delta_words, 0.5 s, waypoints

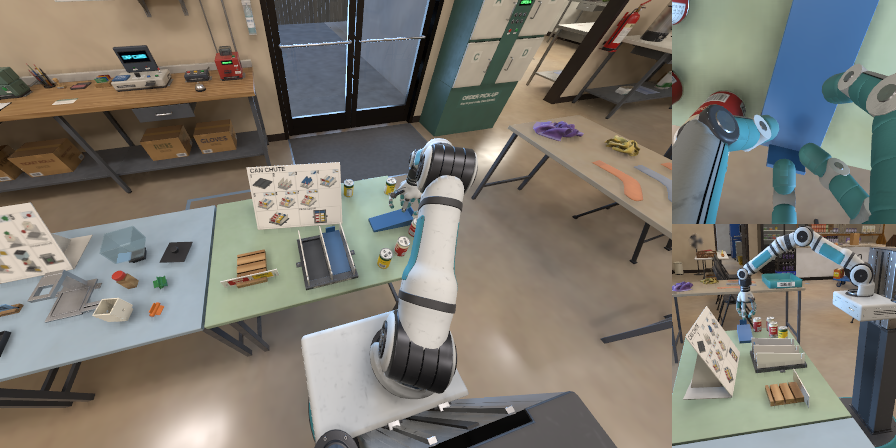R 319 752 718, 1 100 0, 40 0 92, 24, tips 0 -20 147, 53 -17 147, 12 16 147, -12 17 147, -53 -17 147. Base. Camera 879, 0 77 63, 100 0 0

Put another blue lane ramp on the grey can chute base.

R right 14 up 4 away 9 ccw 34 close 1t500499500i500500500m499499500r500500500l499500501 B500500500
